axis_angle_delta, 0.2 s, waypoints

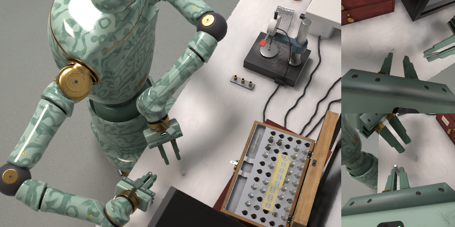R 412 -327 79, -1 82 -57, 100 0 -1, 9. L 440 -241 86, 48 -37 -80, -62 -79 0, 29. Camera 771 -576 1301, -30 34 -89, 86 50 -10

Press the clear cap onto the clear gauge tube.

right position: 0.0 -0.7 0.0; rotation: -0.25 0.06 -0.97 0.6; gripper: 0.0
left position: 1.2 0.5 -2.1; rotation: -0.07 -0.08 0.99 6.3; gripper: 3.2
